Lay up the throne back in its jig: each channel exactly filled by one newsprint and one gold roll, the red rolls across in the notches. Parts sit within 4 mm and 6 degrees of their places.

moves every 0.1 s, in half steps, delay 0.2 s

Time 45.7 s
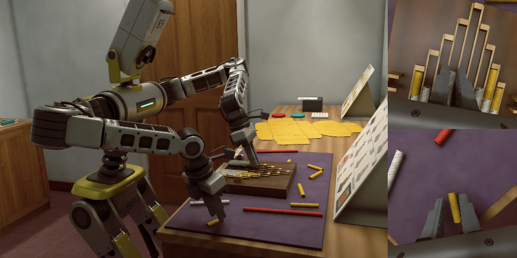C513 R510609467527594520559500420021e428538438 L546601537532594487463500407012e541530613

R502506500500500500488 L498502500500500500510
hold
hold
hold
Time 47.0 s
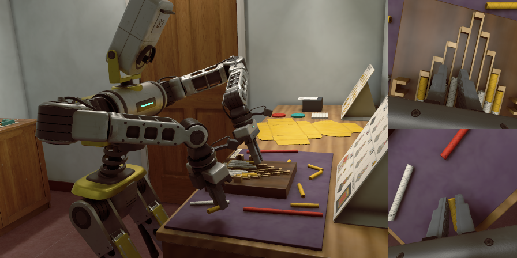C513 R514602472528594519555500417011e431535438 L550598539532594487460500408018e540528615

R560482609500548500500e609450554 L586498520500534500500
R560490611500550500500e615458569 L588500520500534500500
R560496611502550500500e615464583 L588500520500536500500
R561498611502548498500 L588502522500536500500
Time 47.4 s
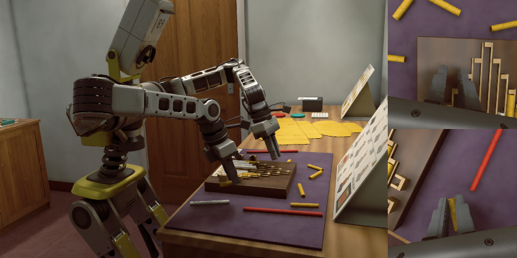C513 R525595493533594509528500404011e451525446 L566597542528594481443500418018e540531623

R561500613500548498500 L586506520500534498500
R559504613500548500500 L580512519500532498500
R558506608500546500500 L568518517500528500500
R553510599500540500500 L557520513500522500500
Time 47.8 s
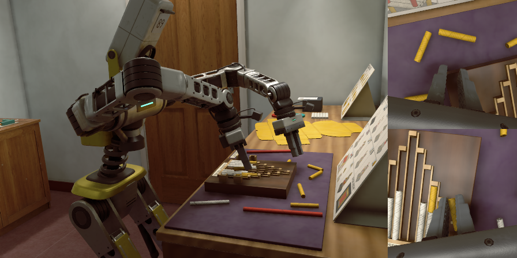C513 R538594516534594497493500400011e474519467 L584598547522594474425500434018e541536625

R545512584500528498500 L541524509500514498500
R534516564502514498500 L527524506
R522516540 L514522502
R511514522 L506514501
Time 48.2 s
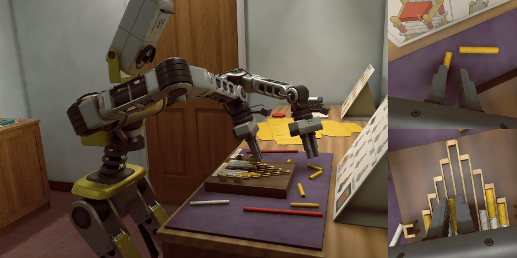C513 R549596537531594487465499406011e489522491 L597602550517594471415500447018e542542622

R505510509
L500502500
hold
hold
